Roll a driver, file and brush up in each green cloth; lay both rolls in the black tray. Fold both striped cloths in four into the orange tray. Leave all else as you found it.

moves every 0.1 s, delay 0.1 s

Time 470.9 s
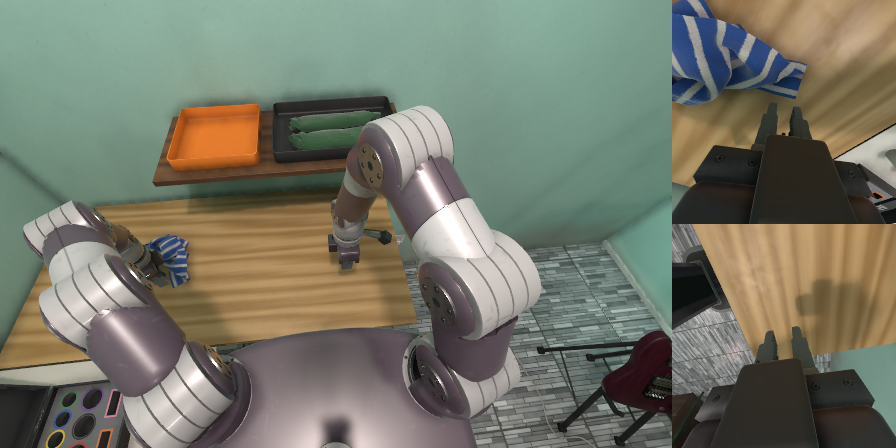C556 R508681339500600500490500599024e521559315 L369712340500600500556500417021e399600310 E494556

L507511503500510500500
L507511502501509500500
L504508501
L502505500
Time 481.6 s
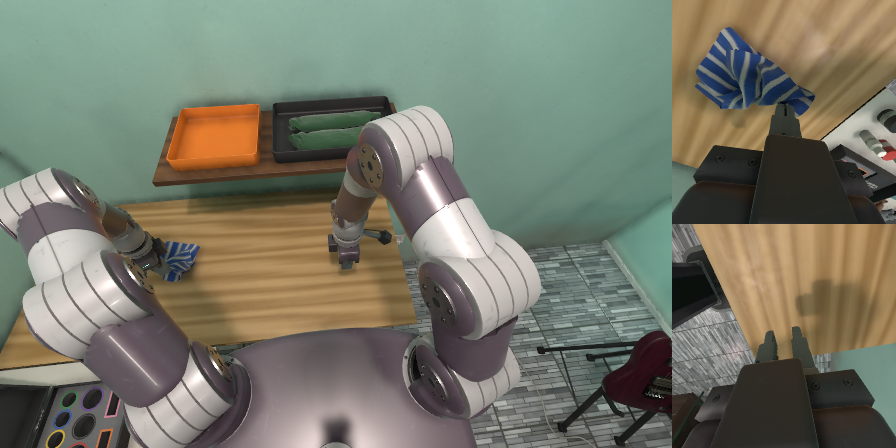C556 R508681339500600499490501599024e521559314 L380689339499600500550501414001e408575307 E494556

L512468498
L518468498500503499500
L523468499500505500500
L526468499499505500500
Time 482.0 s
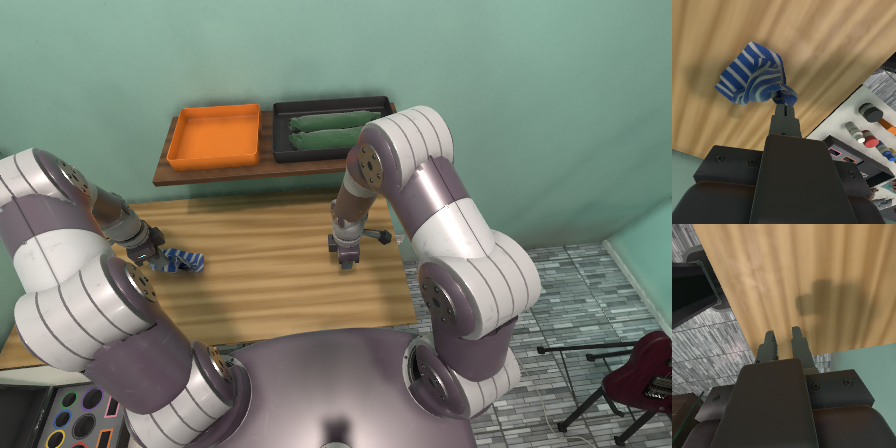C556 R508681339500600499490501599024e521559315 L387675338499600501547501412001e415564303 E494556

L527469499499505499500
L527468499500505499500
L526468498500505499500
L526468499500505500500
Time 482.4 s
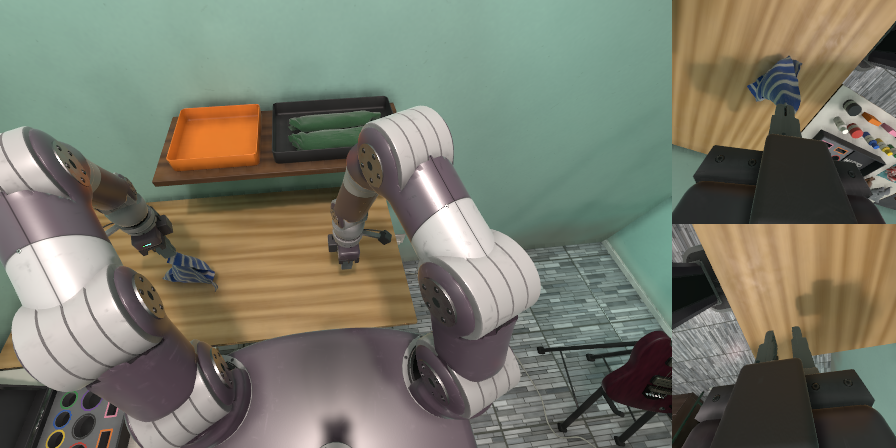C556 R508681339500600499490501599024e521559315 L398661338500600501541501409001e425553298 E494556

L527470499500505500500
L527476499499506499500
L526483499499506499500
L526486499500506499500
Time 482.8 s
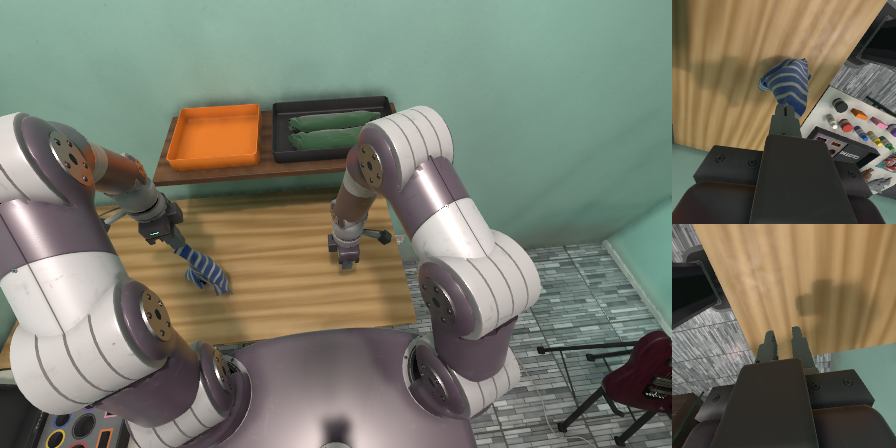C556 R508681340500600500490500599024e521559315 L410651338499600500533500406001e433546293 E494556

L526487500500506500500
L527487499500506500500
L527486499500506499500
L526486499500506499500
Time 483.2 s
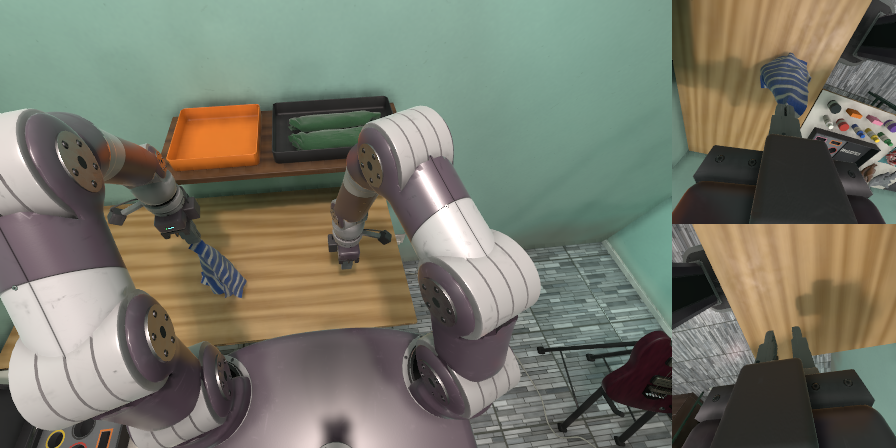C556 R508681339500600500490500599024e521559315 L421645338499600500524500403001e440542289 E494556

L525487500500506500500
L520491499500506500500
L514495500500506499500
L512497501500505499500
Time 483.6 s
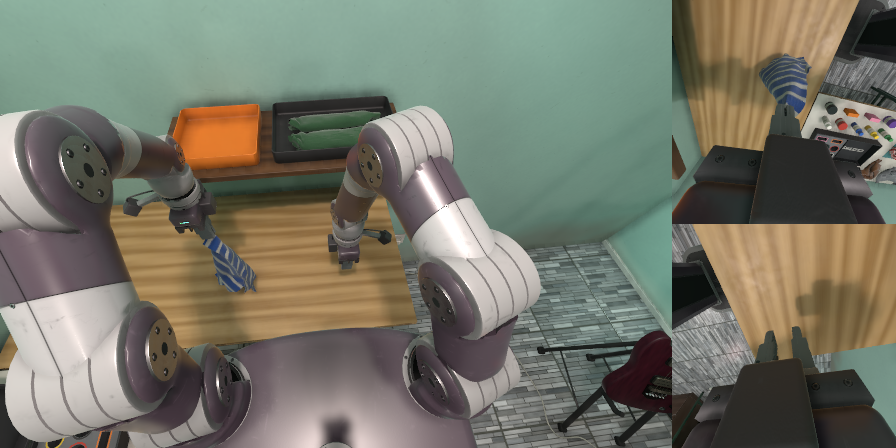C556 R508681340500600500490500599024e521559315 L430642338499600500515500401001e444540286 E494556

L511497501500505499500
hold
L502498499500501500500
hold
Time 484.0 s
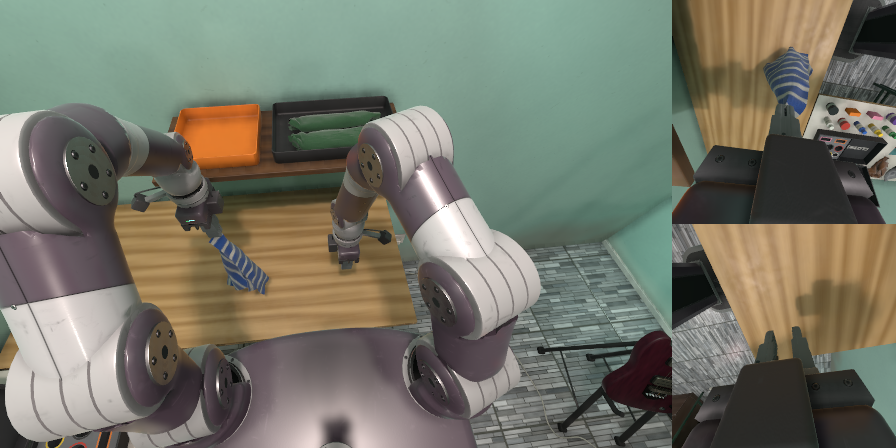C556 R508681339500600500490500599024e521559315 L433641339500600500511500401001e445540286 E494556

L501499499
hold
hold
hold
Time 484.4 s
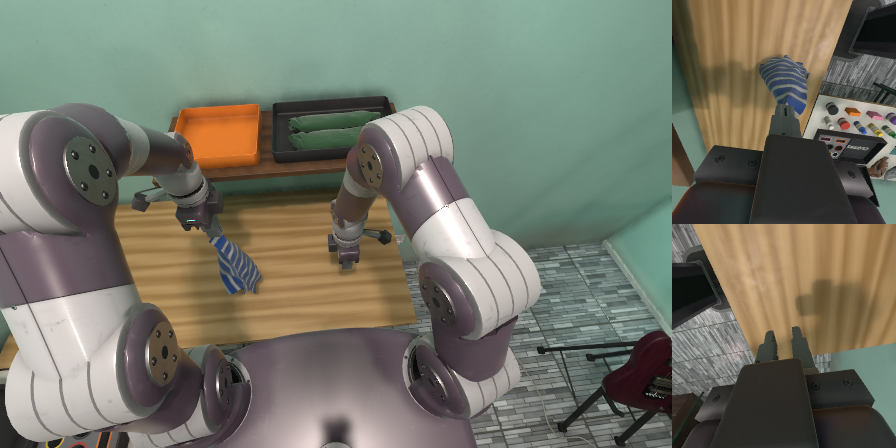C556 R508681340500600500490500599024e521559315 L433641339500600500511500401001e445540286 E494556

hold
hold
hold
hold
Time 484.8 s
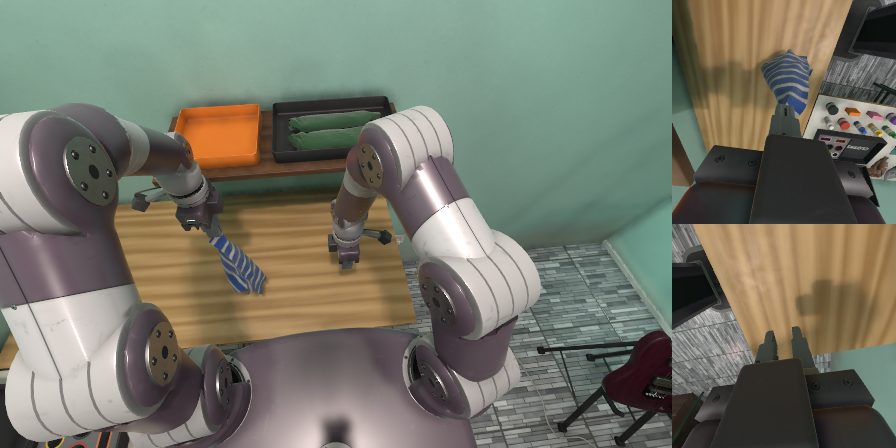C556 R508681340500600500490500599024e521559315 L433641339500600500511500401001e445540286 E494556

hold
hold
hold
hold
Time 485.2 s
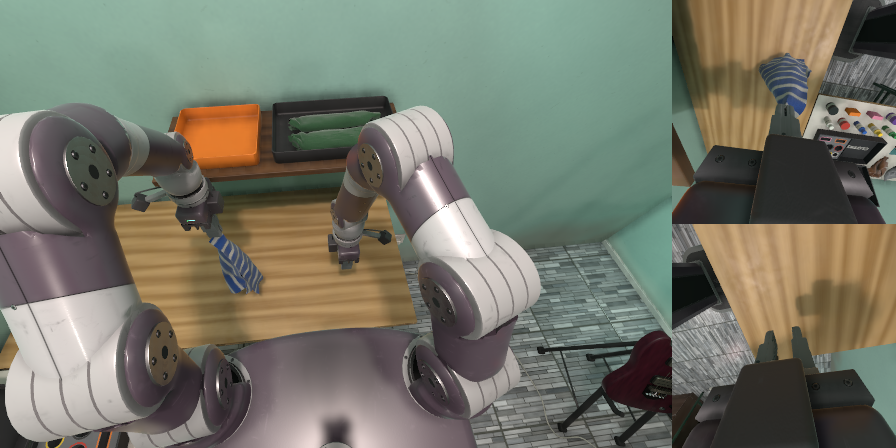C556 R508681340500600500490500599024e521559315 L433641339500600500511500401001e445540286 E494556

hold
hold
hold
hold
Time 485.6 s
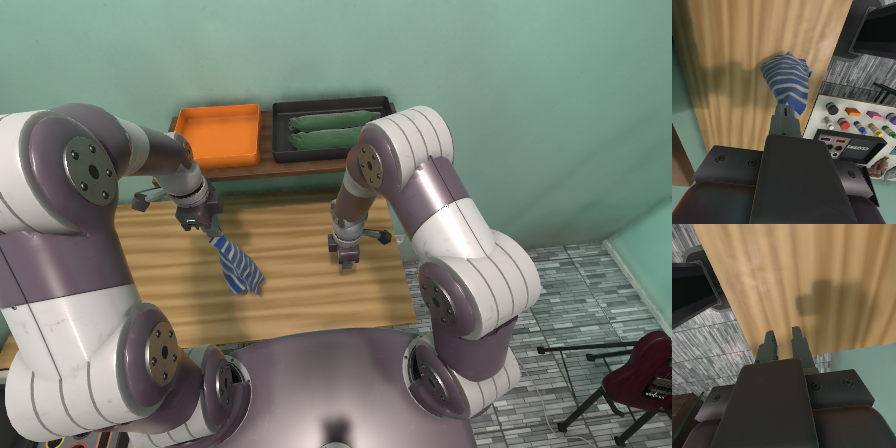C556 R508681340500600500490500599024e521559315 L433641339500600500511500401001e445540286 E494556

hold
hold
hold
hold
